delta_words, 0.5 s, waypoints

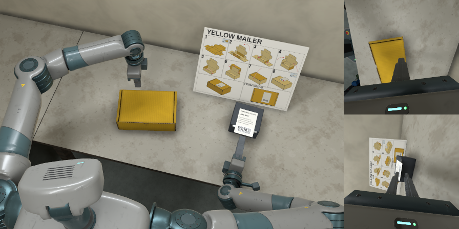R 283 1315 565, 29 26 92, -8 97 -25, 21. L -130 1241 787, 0 100 0, 3 0 100, 0. Base. Camera 1396, 1 89 46, 100 -1 0

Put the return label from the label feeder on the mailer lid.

R right 14 down 2 away 31 B500500500
